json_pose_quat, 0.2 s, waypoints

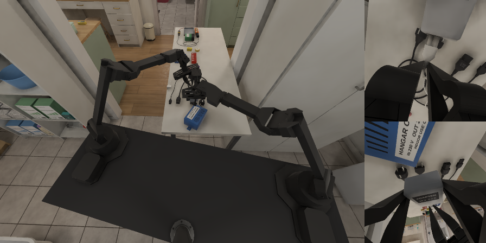R 407 80 129, 49 21 -85, -36 93 3, 49. L 507 115 134, 5 -35 -94, -35 87 -34, 6. Camera -138 16 694, 54 13 -83, 23 -97 0
{"right": {"position": [0.407, 0.080, 0.129], "rotation": [0.270, -0.171, 0.945, 0.065], "gripper": 0.049}, "left": {"position": [0.507, 0.115, 0.134], "rotation": [0.007, 0.180, -0.967, 0.179], "gripper": 0.006}}

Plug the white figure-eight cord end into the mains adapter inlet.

{"right": {"gripper": 0.045}, "left": {"rotation": [0.007, 0.179, -0.967, 0.179], "gripper": 0.002}}
